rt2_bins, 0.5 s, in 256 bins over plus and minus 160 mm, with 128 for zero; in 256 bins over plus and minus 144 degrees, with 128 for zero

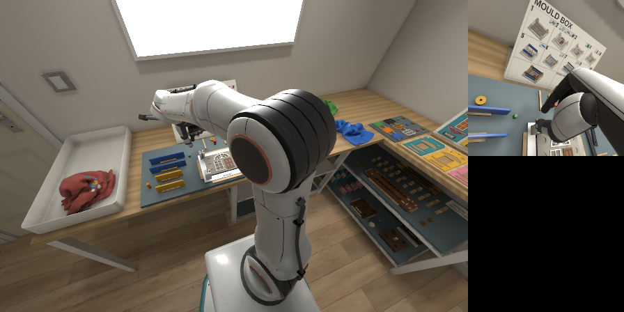R 630 127 148, -1 -1 -100, 89 -45 0, 5, tips 21 48 177, 22 85 178, 9 62 106, -14 57 94, -30 56 85. Base. Camera 16 130 669, 64 -23 -74, -34 -94 0

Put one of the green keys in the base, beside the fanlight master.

0 142 143 121 128 128 139 244 128 128 128 128 128 128 128 128 128 128 128 128 128 128 128 128 128 128
